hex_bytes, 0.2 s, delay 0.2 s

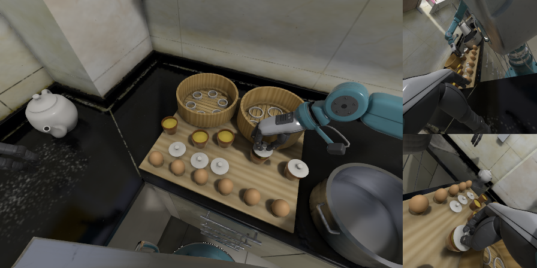R 185 446 276, 0 100 0, -96 0 29, 7, tips 15 33 125, 22 55 125, 4 56 125. L -391 324 138, 0 100 1, -97 0 -26, 96, tips 15 12 123, 21 -106 124, 4 -106 125. Base. Head 6 54. Camera 535, 0 81 58, 100 0 0

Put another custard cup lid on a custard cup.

80B81885D7D87797FFFFF800800800800800800800800800800800800800800800000800800800800800800800800800800800800800800
